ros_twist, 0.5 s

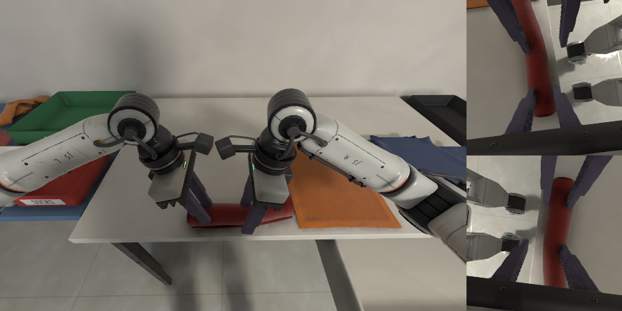R 354 -31 881, -9 19 -98, 100 1 -9, 61. L 366 67 878, -6 -30 -95, -100 -1 6, 34. Base. Head 0 46. Camera 151 0 1285, 70 0 -72, 0 -100 0

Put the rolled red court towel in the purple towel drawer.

right_twist: {linear: {x: 0.055, y: 0.004, z: 0.021}, angular: {x: -0.03, y: 0.40, z: 0.00}}
right_gripper: {position: 0.066}
left_twist: {linear: {x: 0.000, y: 0.000, z: 0.000}, angular: {x: 0.00, y: 0.00, z: 0.00}}
left_gripper: {position: 0.034}
cmd_vel: {linear: {x: 0.000, y: 0.000}, angular: {z: 0.000}}
head: {pan: 0.00, tilt: 0.00}
